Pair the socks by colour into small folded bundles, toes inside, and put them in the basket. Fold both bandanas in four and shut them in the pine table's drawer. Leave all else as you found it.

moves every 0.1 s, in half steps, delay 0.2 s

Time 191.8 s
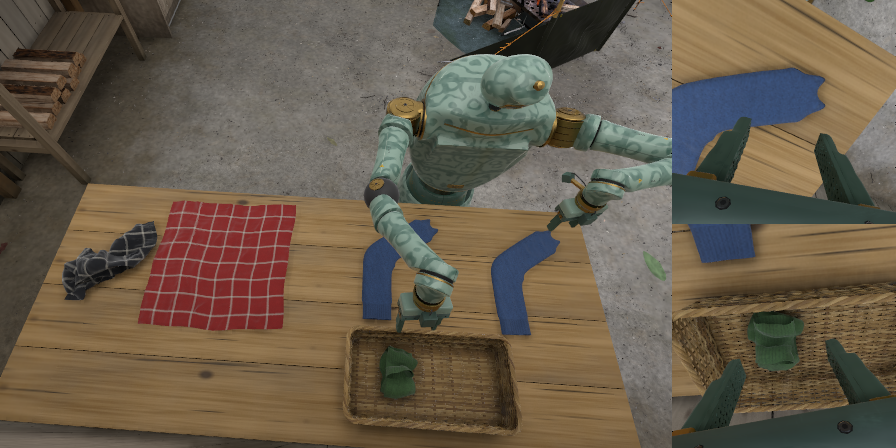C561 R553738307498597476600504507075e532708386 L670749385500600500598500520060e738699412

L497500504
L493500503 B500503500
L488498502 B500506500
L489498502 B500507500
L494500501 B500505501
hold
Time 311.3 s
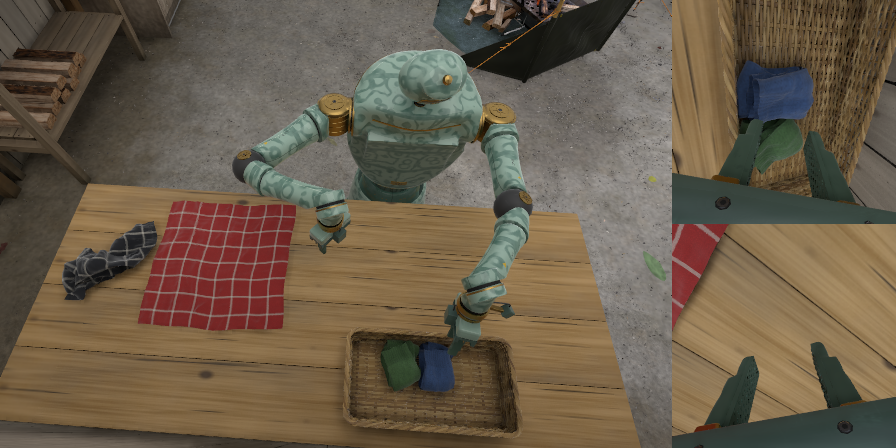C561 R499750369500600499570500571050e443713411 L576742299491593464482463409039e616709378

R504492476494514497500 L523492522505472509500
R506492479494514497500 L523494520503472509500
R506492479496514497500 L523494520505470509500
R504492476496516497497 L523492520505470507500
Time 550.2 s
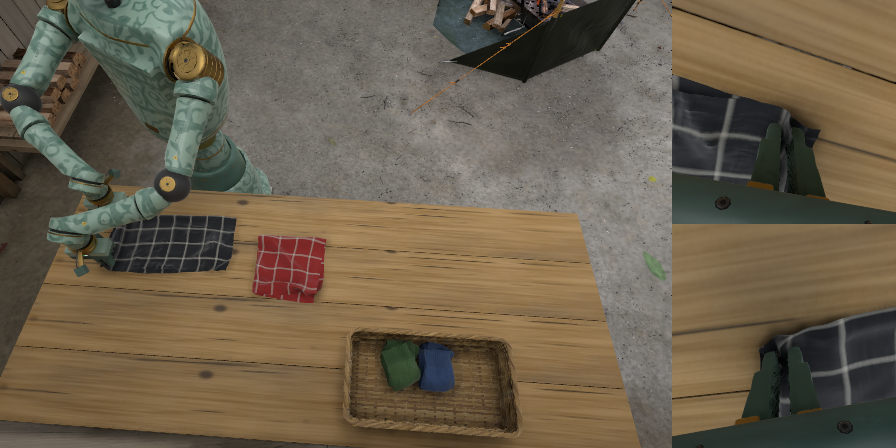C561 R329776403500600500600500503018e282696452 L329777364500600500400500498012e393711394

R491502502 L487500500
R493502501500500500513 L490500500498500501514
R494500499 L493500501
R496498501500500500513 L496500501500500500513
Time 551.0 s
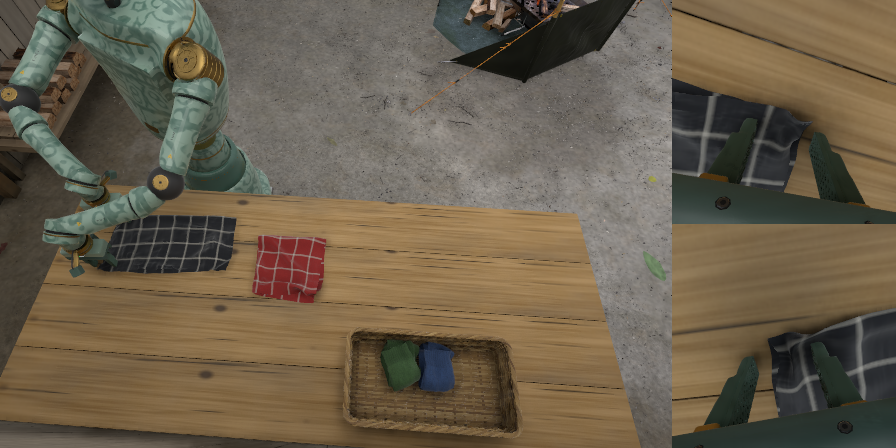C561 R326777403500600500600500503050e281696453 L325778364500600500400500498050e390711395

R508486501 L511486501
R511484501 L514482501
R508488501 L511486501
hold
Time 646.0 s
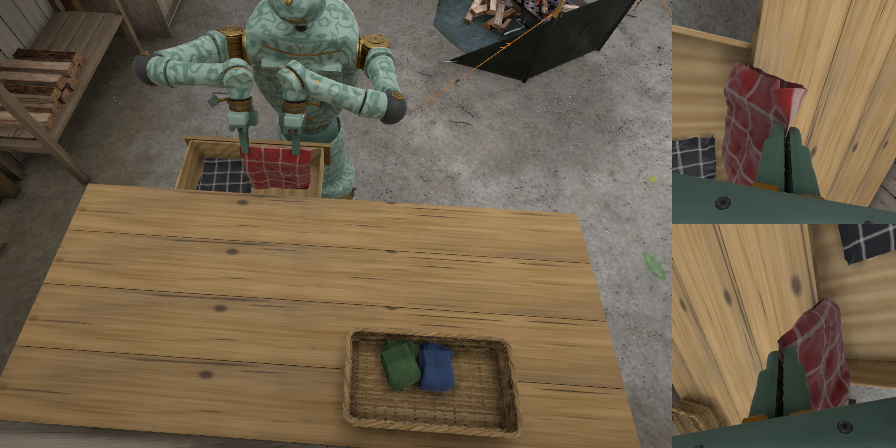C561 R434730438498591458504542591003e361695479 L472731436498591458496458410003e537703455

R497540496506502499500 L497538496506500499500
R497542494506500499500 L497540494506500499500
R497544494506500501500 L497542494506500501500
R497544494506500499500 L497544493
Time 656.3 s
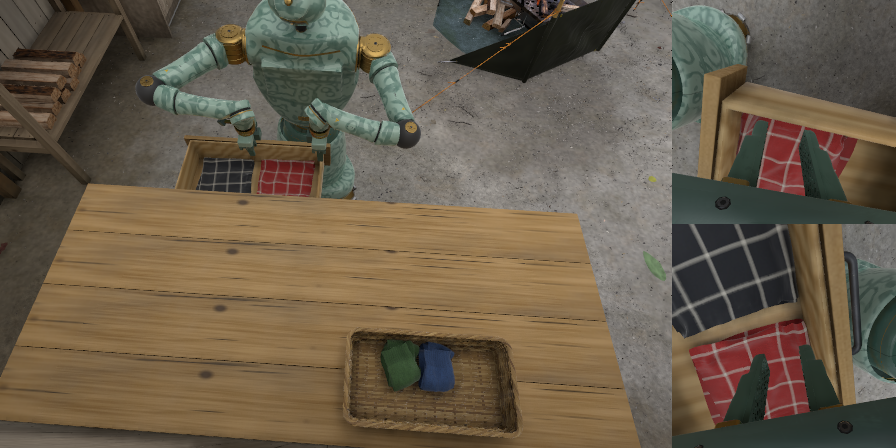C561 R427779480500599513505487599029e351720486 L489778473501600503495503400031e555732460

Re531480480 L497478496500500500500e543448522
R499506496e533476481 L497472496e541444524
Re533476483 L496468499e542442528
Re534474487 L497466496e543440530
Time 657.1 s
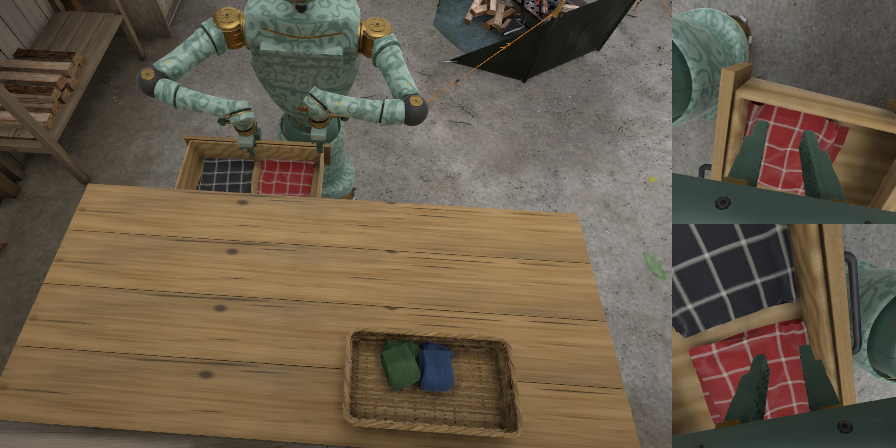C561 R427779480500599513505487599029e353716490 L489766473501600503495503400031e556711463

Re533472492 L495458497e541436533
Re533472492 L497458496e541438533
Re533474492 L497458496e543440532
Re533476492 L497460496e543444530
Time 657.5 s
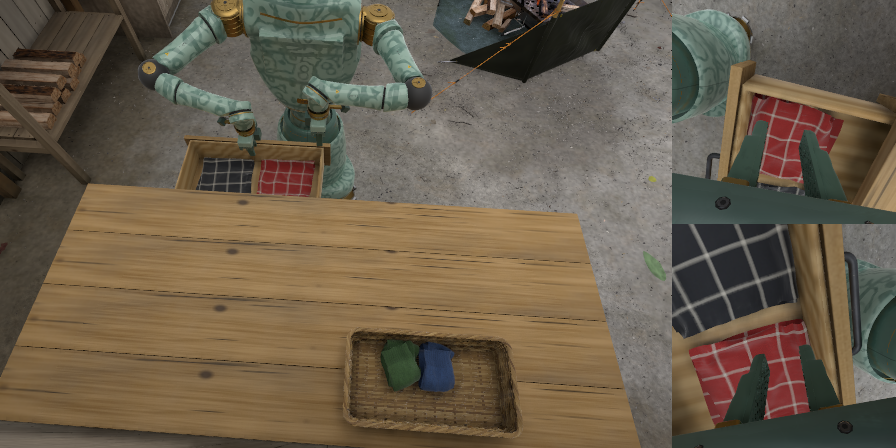C561 R427779480500599514505486599029e355711493 L489756473500600503495503400031e555697466

Re533474492 L497460496e543444530
Re531474492 L497464496e543448530
R497502496e531476494 L497468494e543450530
Re531478492 L497472494e542456528
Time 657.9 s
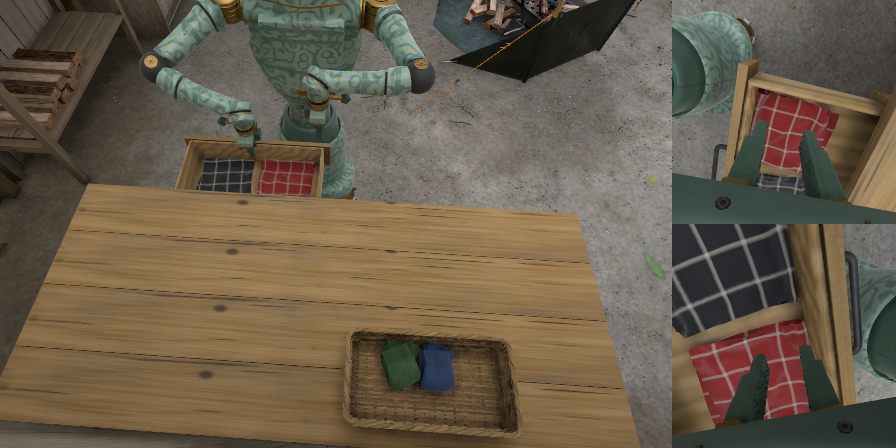C561 R427779480500599514505486599029e357707496 L489747474500600503495503400031e555685469

Re529480490 L497476496e544462526
Re528484488 L497480496e543466524
L497484494e543470522
R500502498 L497488494e543476520
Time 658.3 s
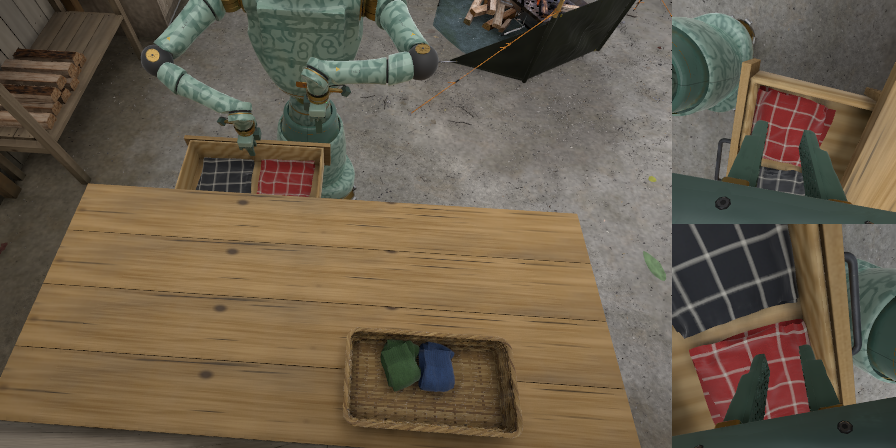C561 R427779480500599514505486599029e359703498 L489741474500600503495503400031e555676472

L497492494e545482520
L497498494502500500500e544488518
L497502496
hold
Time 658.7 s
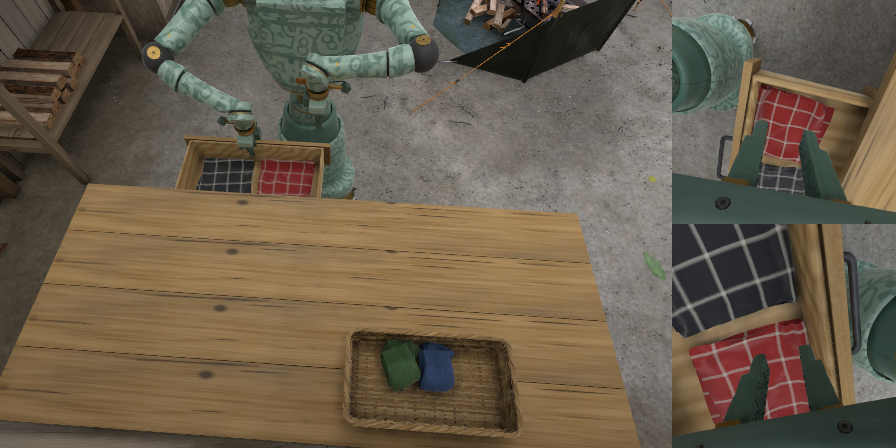C561 R427779480501599513505487599029e360701499 L489738473500600503495503400031e554671473

hold
hold
R498500523496500499500
R497498549490500500503
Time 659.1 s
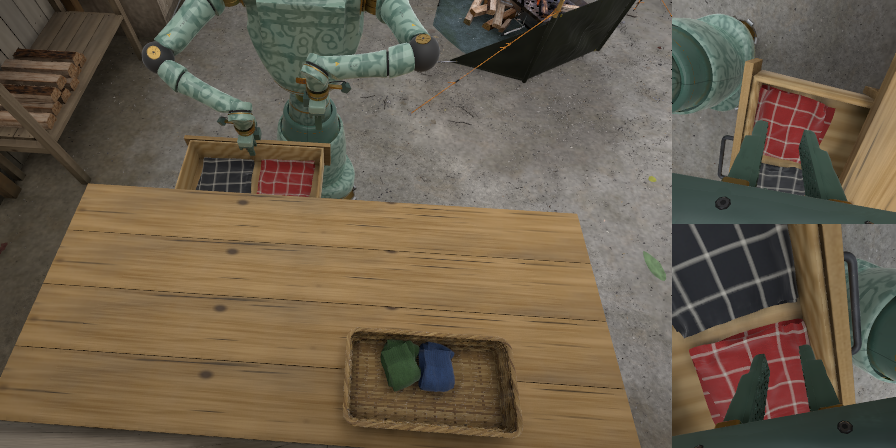C561 R427779480501599513505487599029e360701499 L489737473500600503495503400031e554670473

R498498562488500500500
R497500560488500500500
R498504551488500500500
R497504547488500500500
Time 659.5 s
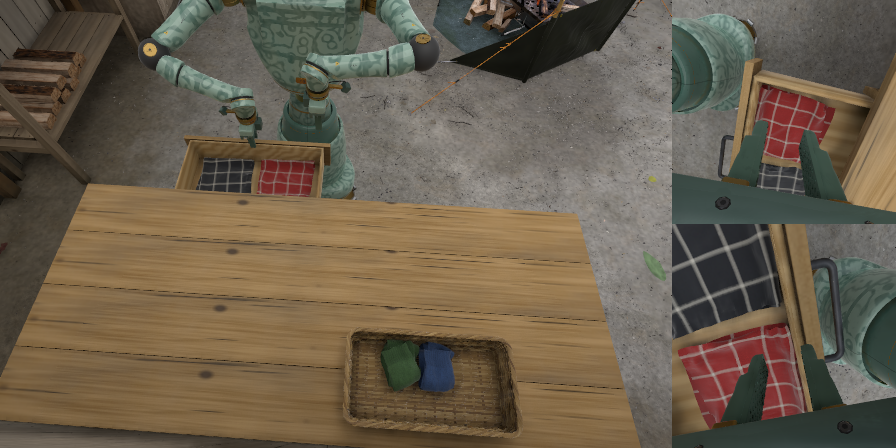C561 R427778490500600506505494600032e356701503 L489737474500600503495503400031e554670473

R498504541488500500500
R497506537488500500500
R498512531488500500503
R497518527490500500500
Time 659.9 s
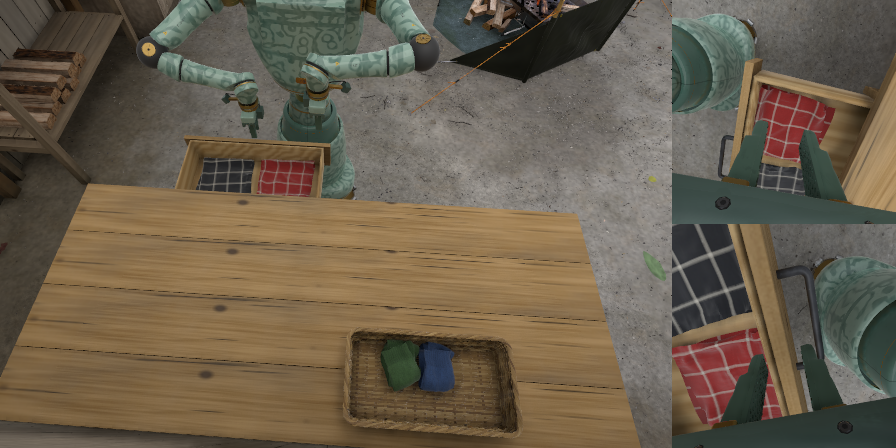C561 R427778501499600495505505600032e353703508 L489737473500600503495503400031e554670473

R497530525490500500500
R497542525490500500500
R496554523492500500500
R496560519492500500500
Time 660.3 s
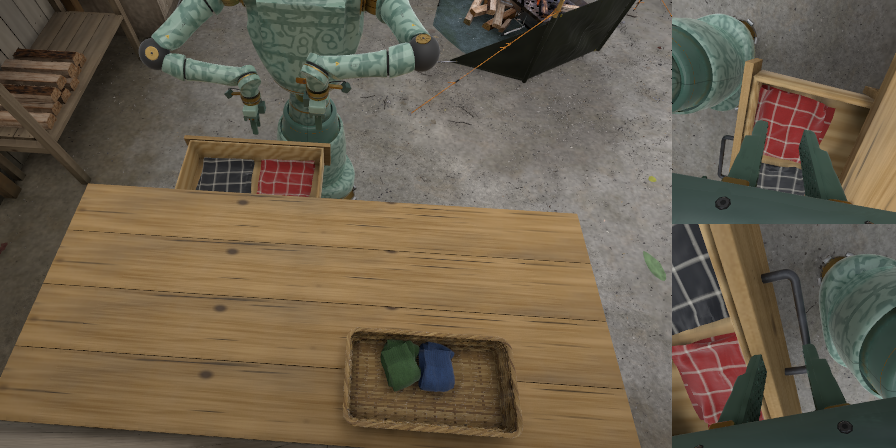C561 R427781507499599487505513599035e353707510 L489737473500600503495503400031e554670473

R497566515490502502500
R498564511490500502500
R497544505494500499500
hold
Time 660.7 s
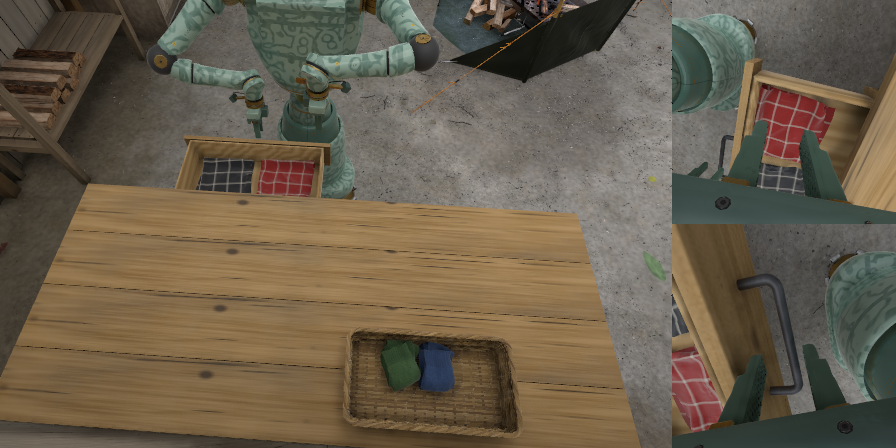C561 R427794511499598479505521598035e356716514 L489737473500600503495503400031e554670473

hold
hold
R497524493500500500497
R496542489500500500495
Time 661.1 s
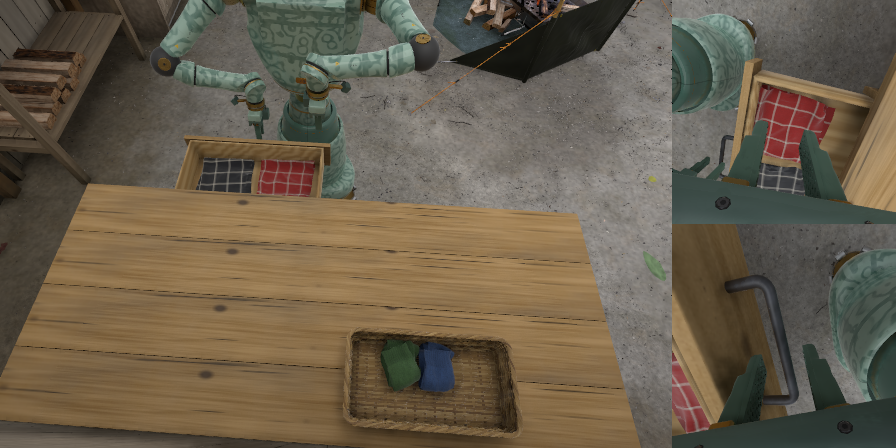C561 R427796512499598478505522597035e356717515 L489737473500600503495503400031e554670473

R495546487e538528484
R494540489
R496530491
R495522495
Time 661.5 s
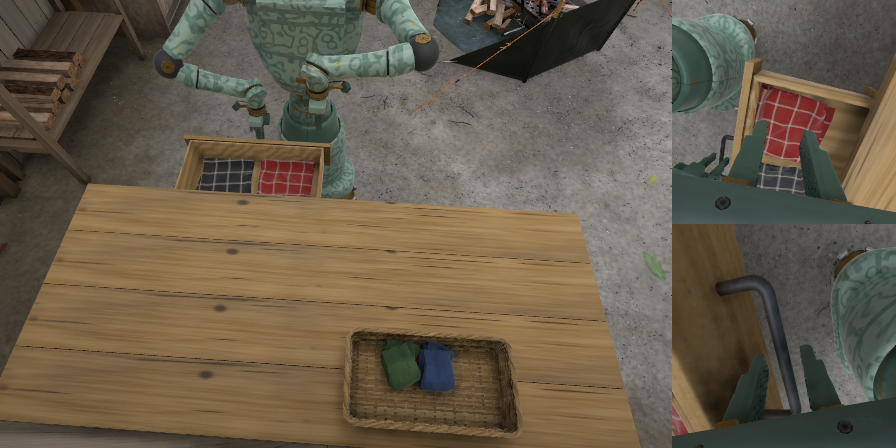C561 R427803509499597477505523597030e359719514 L489737473500600503495503400031e554670473

R495514497
R495508497502500500497
hold
R497504496500500500485
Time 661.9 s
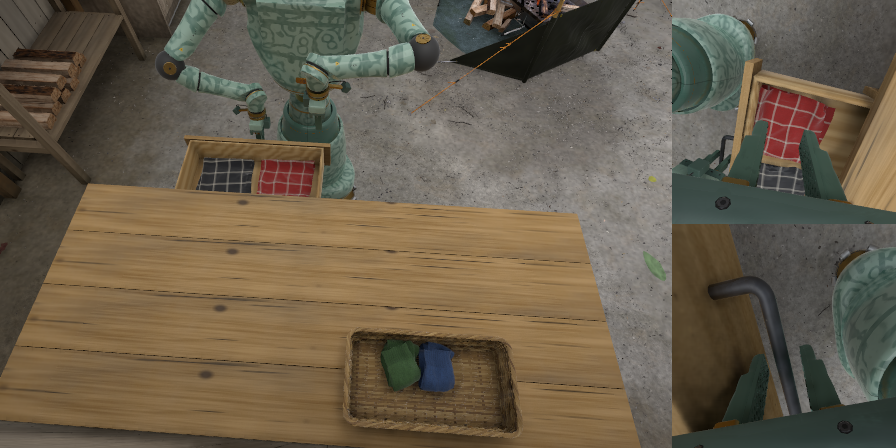C561 R427806509499597478505522597030e360719514 L489737473500600503495503400031e554670473

hold
hold
hold
R496506499500500500486
hold
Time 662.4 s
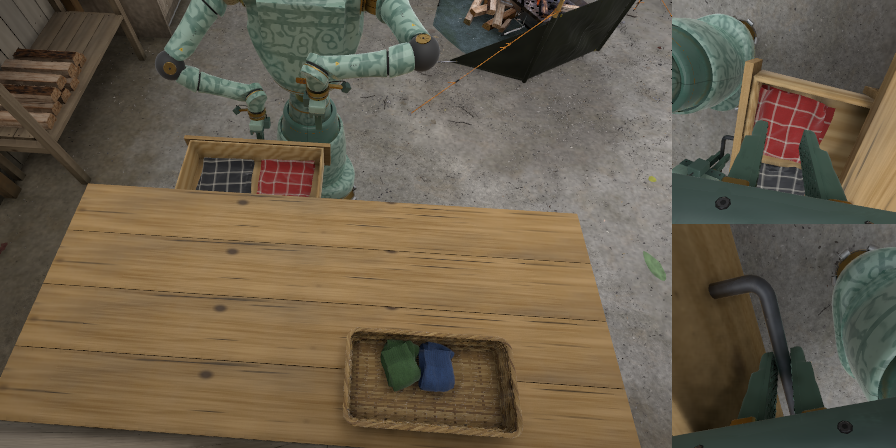C561 R427806509499597478505522597014e360719514 L489737473500600503495503400031e554670473

hold
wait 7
R496506489
R494506481498500500500
R495506473494500501500
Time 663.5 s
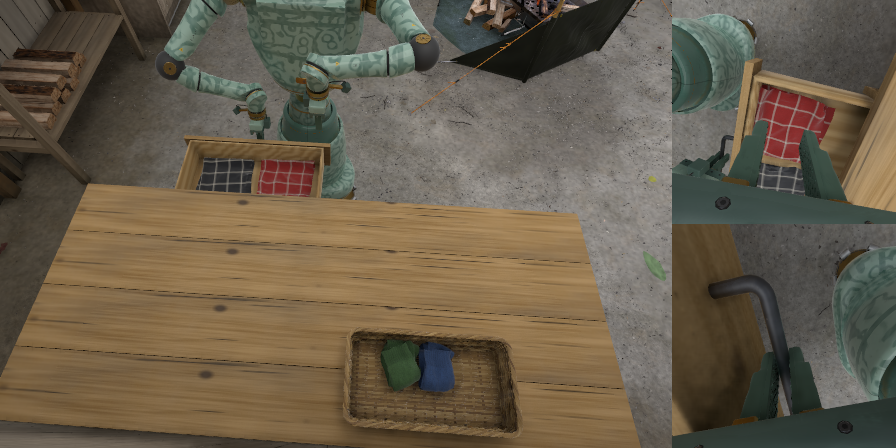C561 R427806509499597478505522597012e360719514 L489737473500600503495503400031e554670473

R495506462492500502500
R494506458492500502500
R494506456492498500500
R494506456492498500500
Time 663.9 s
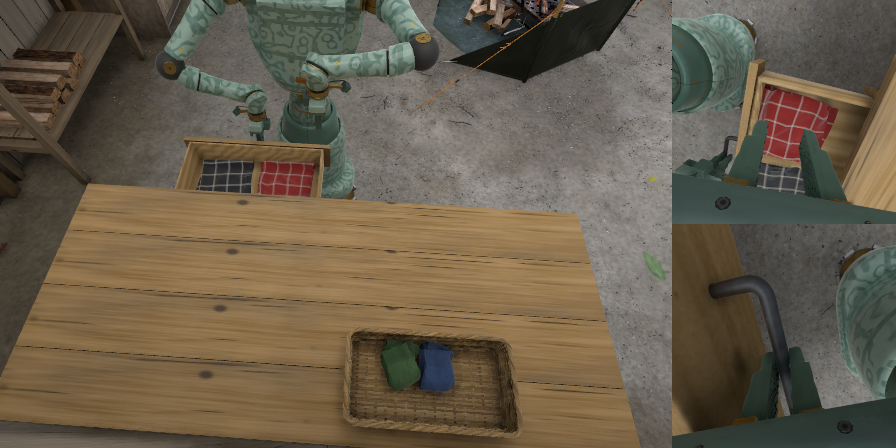C561 R427806506499597476505524597012e360719513 L489737474500600503495503400031e554670473

R493506454490498502500
R495506452488500502500
R494504448486500501500
R494504446486498501500
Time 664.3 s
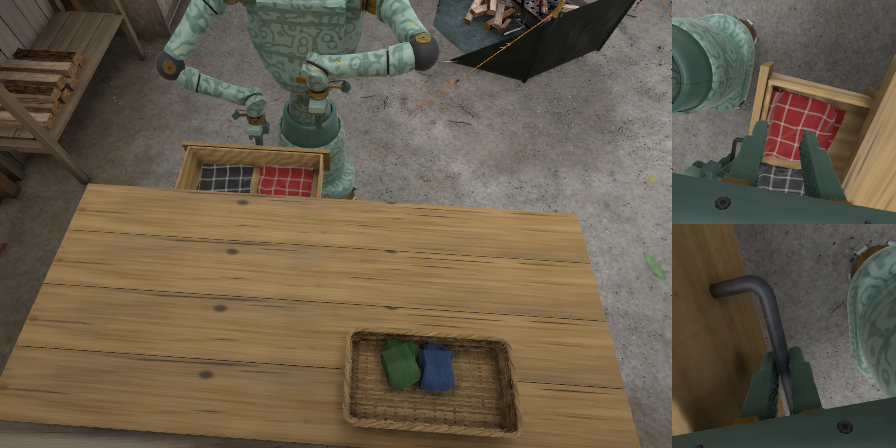C561 R427806500498596473505527596012e360718512 L489737474500600503495503400031e554670473

R495504444486498501500
R495504442484498501500e525508481
R494504440484498501500
R494504438486498501500
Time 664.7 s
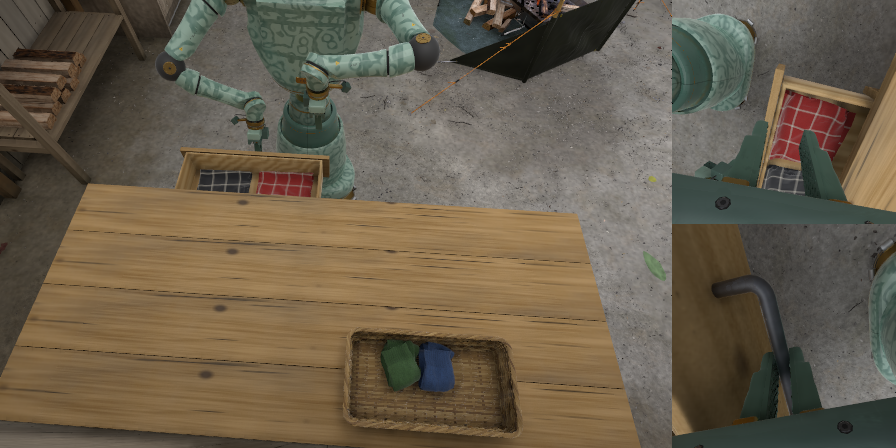C561 R426806492498594466505534594012e361718511 L489737474500600503495503400031e554670473

R496504438486498501500
R496504438484498501500
R496502440484498501500
R496502438486498501500
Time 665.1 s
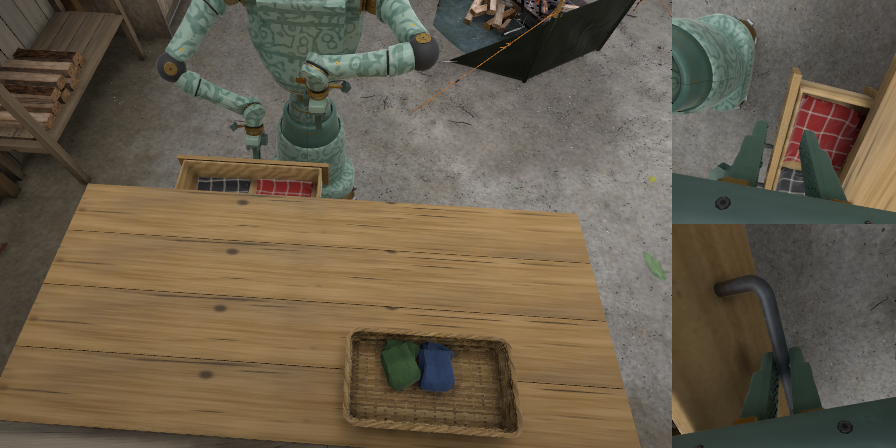C561 R426806483498591458505542591012e362718509 L489737474500600503495503400031e554670473

R496502438486498501500
R496502440486498501500
R497502444484498501500e525508483
R497502445484498501500
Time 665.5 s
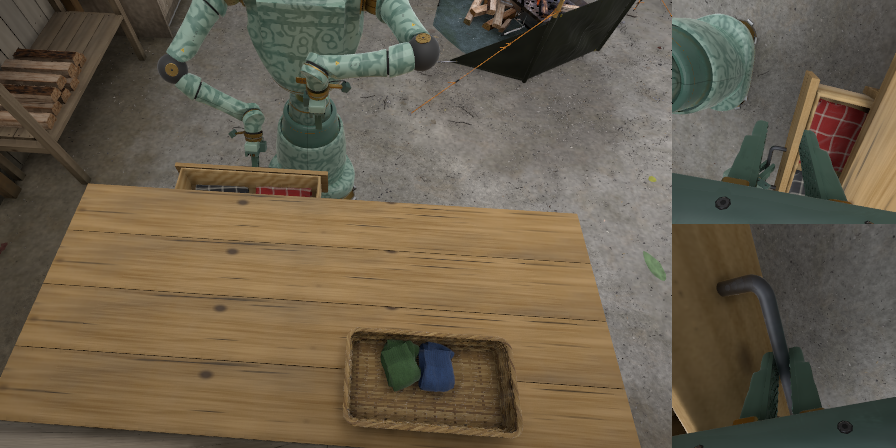C561 R425806474497587451505549587012e364718507 L489737474500600503495503400031e554670473

R497502445486498501500
R497502445486498501500
R498500447486498501500
R498500449486498501500
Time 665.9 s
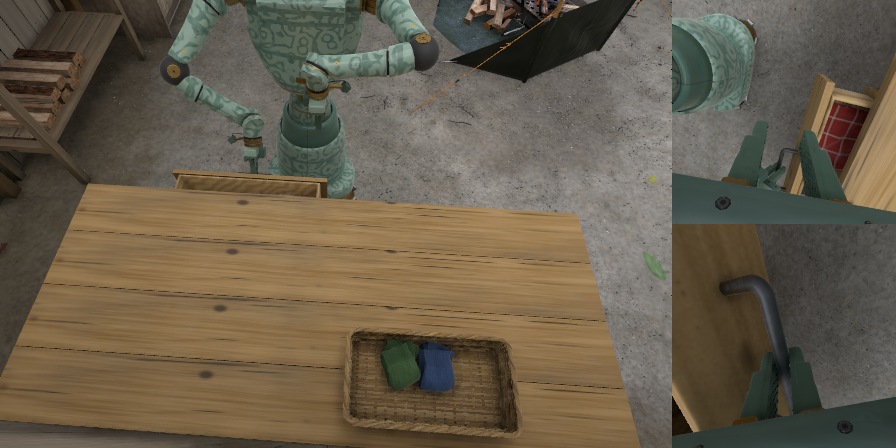C561 R425805464497583444504556582012e366718505 L489737474500600503495503400031e554670473

R498500447486498501500
R498500447486498501500
R498500447486498501500
R498500449486498501500e526506487
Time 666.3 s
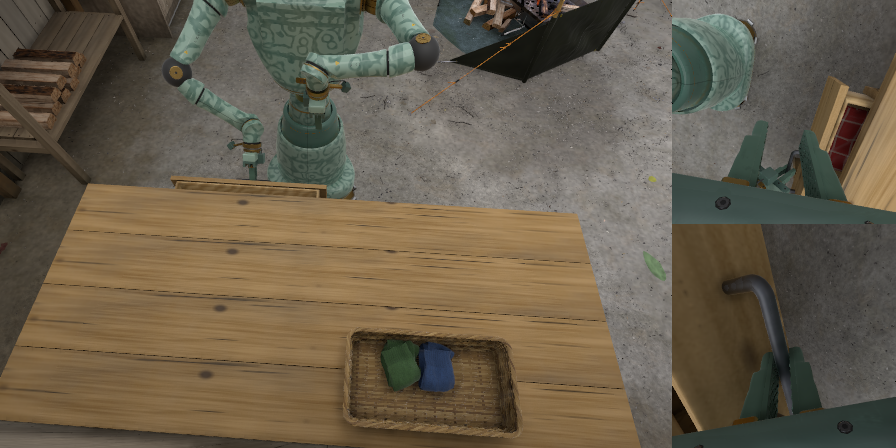C561 R424805457497578438504562578012e368719504 L489737474500600503495503400031e554670473

R498500449486498501500e526506487
R499500451486498501500e524508489
R499500451486498501500e525510491
R499500453486498501500e525508491
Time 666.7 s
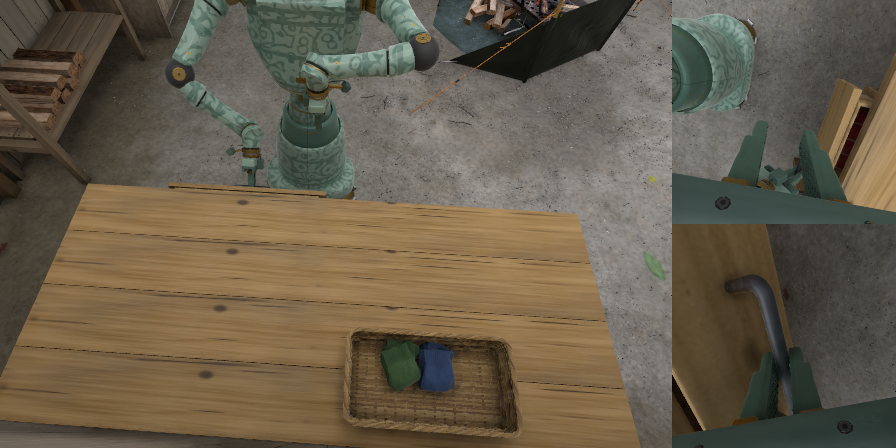C561 R424805450496573432504568573012e370719503 L489737474500600503495503400031e554670473

R499498451486498501500
R499498453486498501500
R499498455486498501500
R501498465
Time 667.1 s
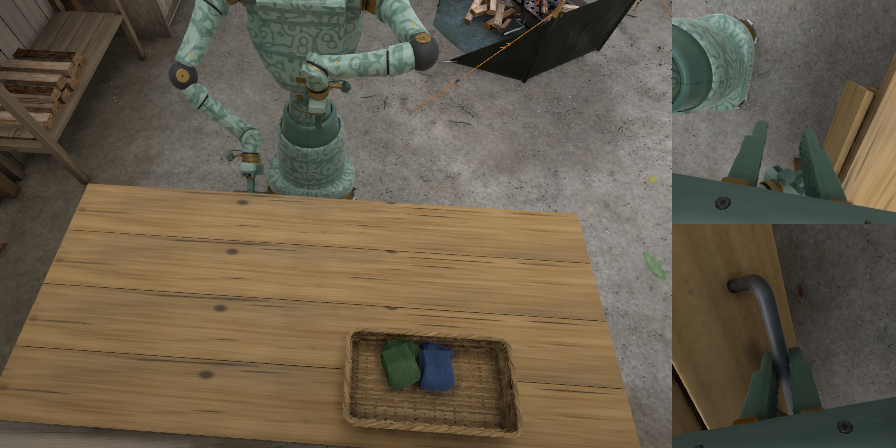C561 R423805443496568427504573568012e373720502 L489737474500600503495503400031e554670473

hold
hold
hold
R502500479
R501500473
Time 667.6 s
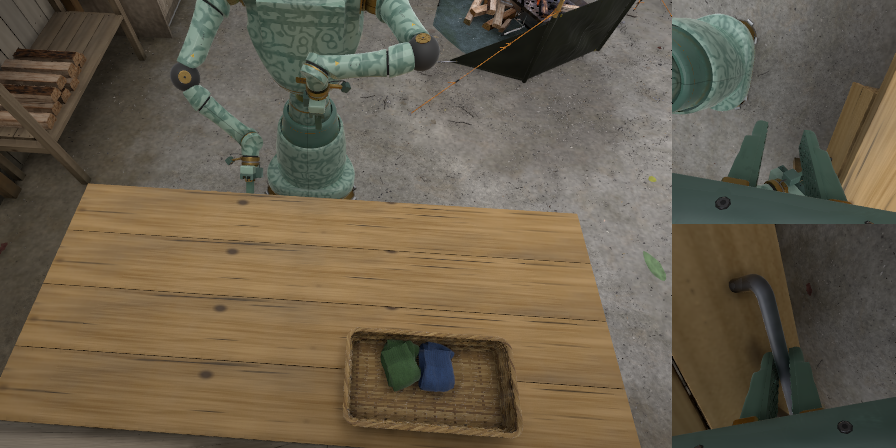C561 R423805441496566425504575566012e374721502 L489737474500600503495503400031e554670473

R501500471
R501500471
hold
hold
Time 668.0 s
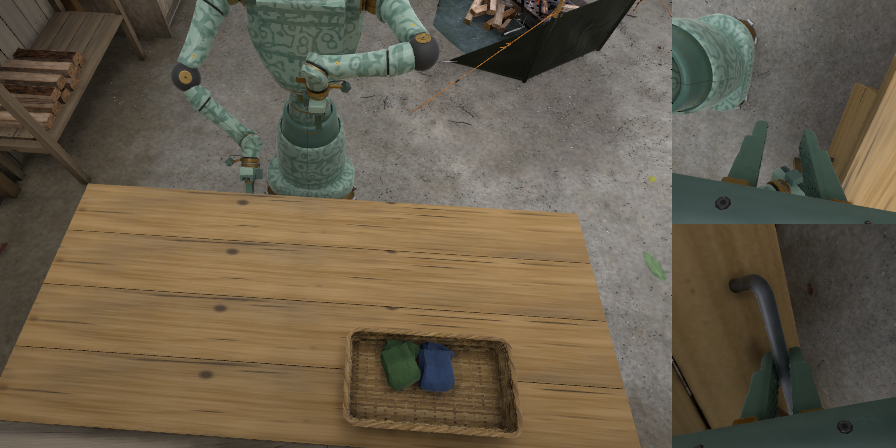C561 R423805439496566425504575566012e375720501 L489737474500600503495503400031e554670473

hold
R502500481
R502500479
R502500477
R502500477
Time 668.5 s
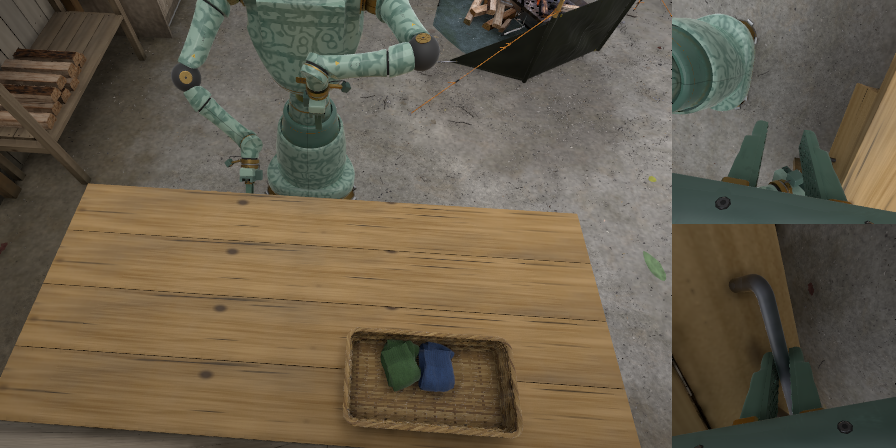C561 R423805438496566425504575566012e375720501 L489737474500600503495503400031e554670473

hold
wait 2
R502500479
R502500477
R501500475
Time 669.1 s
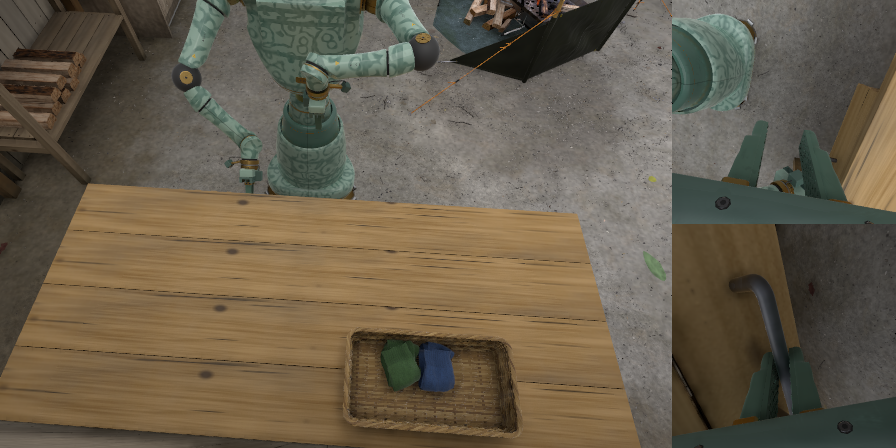C561 R423805437496566425504575566012e375720501 L489737474500600503495503400031e554670473

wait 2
R499500484
R496502493496500501510
R497502494
R499502494496498501516
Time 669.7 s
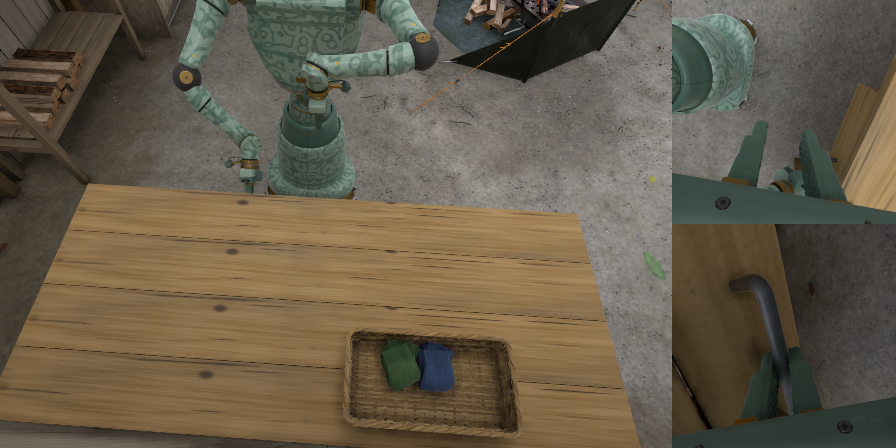C561 R423805437496566425504575566012e375721501 L489737473500600503495503400031e554670473

R500506498
R498506500500500500500
R499500504
R500492512500500500504
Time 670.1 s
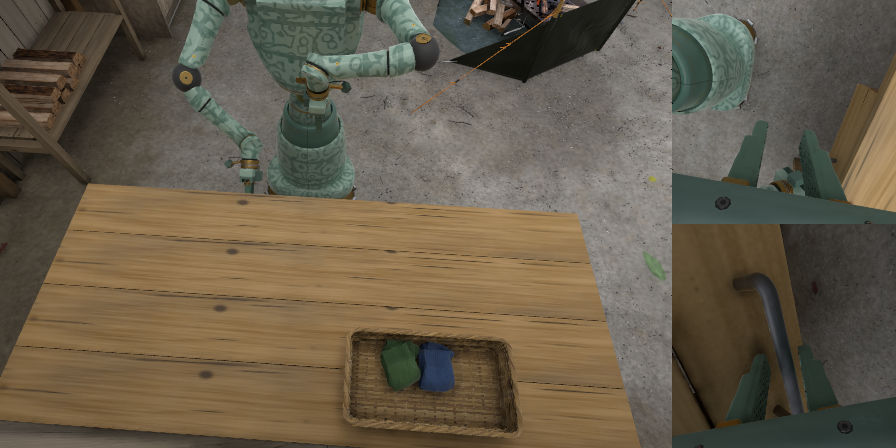C561 R423805437497565424503576565028e375721501 L489737473500600503495503400031e554670473

R500484522e488494500
R500476533
R499472537
R497470537502500500507 L499504494498500500505
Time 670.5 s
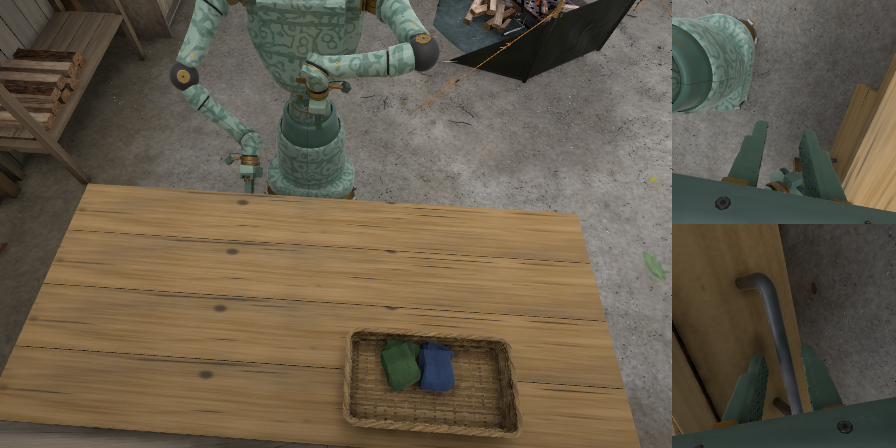C561 R423801441496565424503576565032e371719502 L489737473500600503495503400031e554670473

R493472538510500498500 L503508493494500499500
R491472538518500499506 L509512494488500500506
R484470542522500500500 L521518494484500501500
R478468545524500499505e474468501 L532526496484500501506
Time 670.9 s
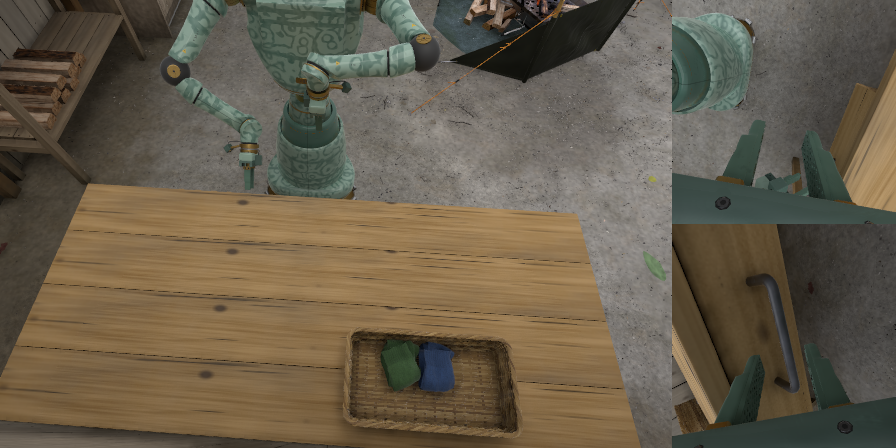C561 R423795449497567426503574567039e365717505 L490738473500600501495501400036e554670473

R471466549526500497500e470462504 L544536497484500501500
R465464550526500497505e469462508 L553544498484500501506
R459462553524500499500e466462513 L561548498484500499500
R455458554524502499505 L569554499484500499506
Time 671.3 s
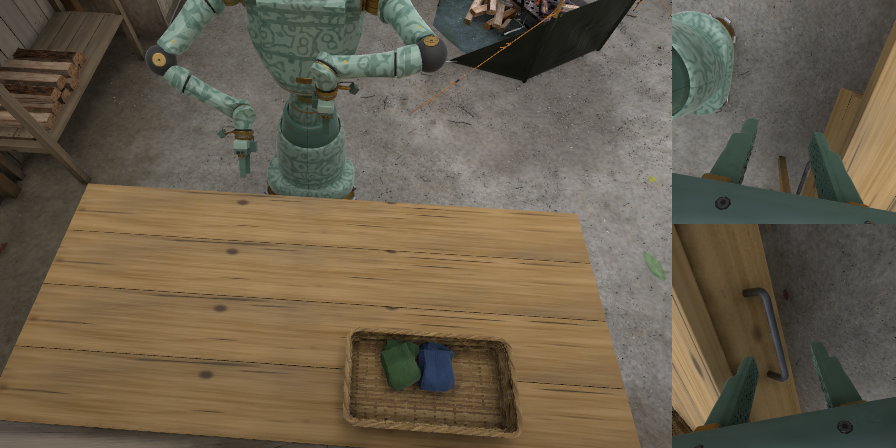C561 R419787459497578438504562578050e356708507 L496743473499599490495490401048e562673475

R450456557526502499500 L575558500484500499500
R449458553524500499500 L574556502486500501500
R466474533516500501500 L547536501492500500500
R484496511 L516516499
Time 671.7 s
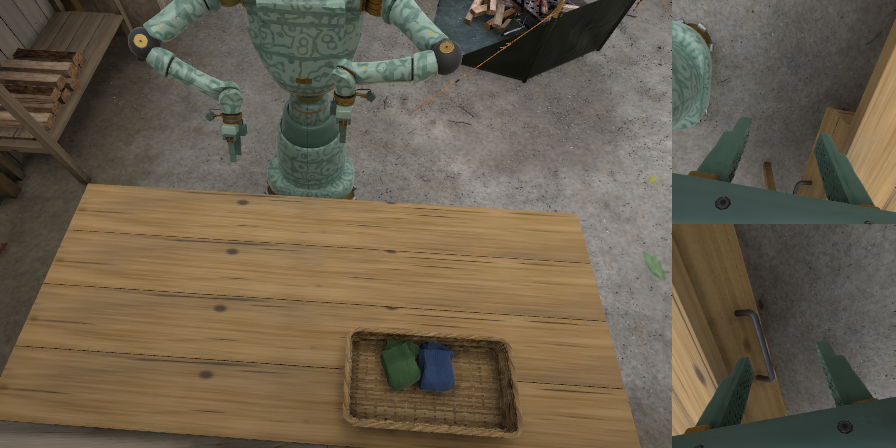C561 R411777471498588452505548588060e346698514 L511753474499598478495478403060e576682484

L499506494500500498500
hold
hold
hold
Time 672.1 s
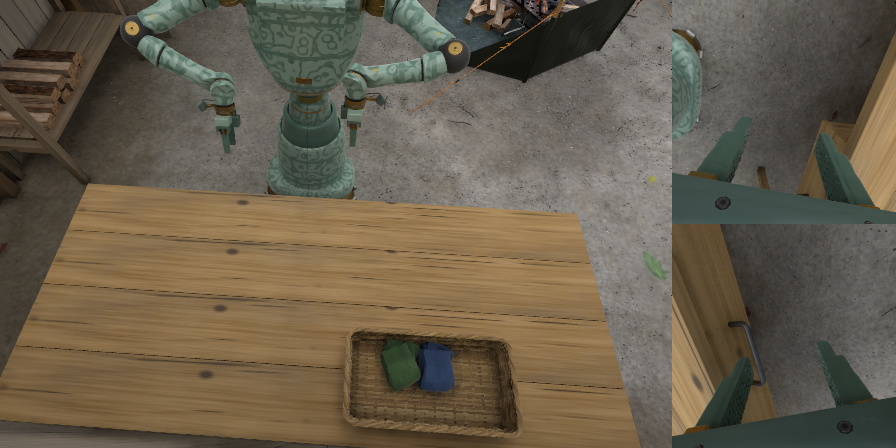C561 R407773476498591458504542591060e342694518 L517758474499597474495474404060e582685490

R495506497 L495502497
R493506497
R493506497
hold
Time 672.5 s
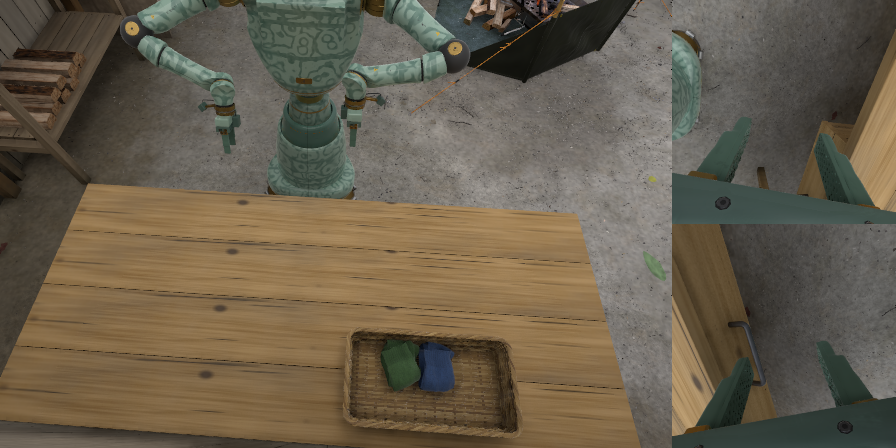C561 R407773476498591458504542591060e342693518 L517758474499597474495474404060e582685489

hold
hold
hold
hold
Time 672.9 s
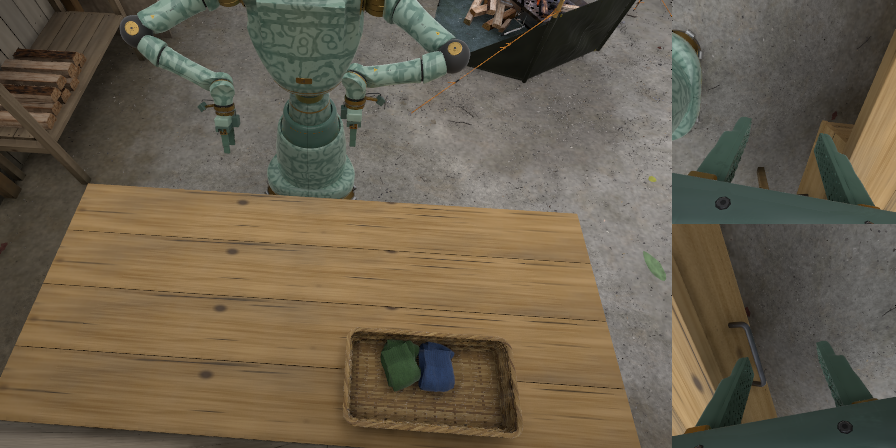C561 R407773476498591458504542591060e342693518 L517757474499597474495474404060e582685489

hold
hold
hold
hold
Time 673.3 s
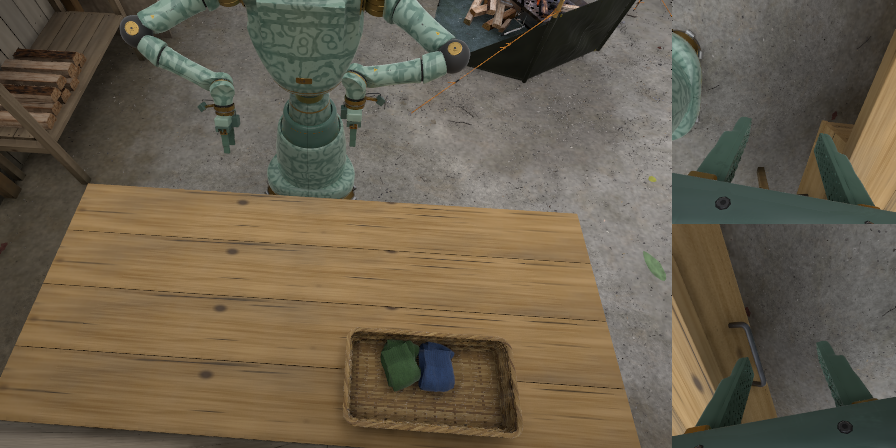C561 R407773476498591458504542591060e342693518 L517757474499597474495474404060e582685489

hold
hold
hold
hold
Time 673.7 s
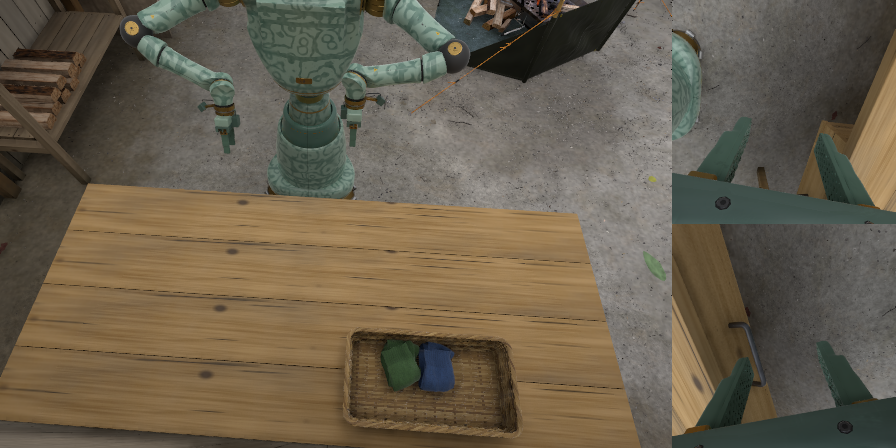C561 R407773476498591458504542591060e342693518 L517757474499597474495474404060e582685489

done
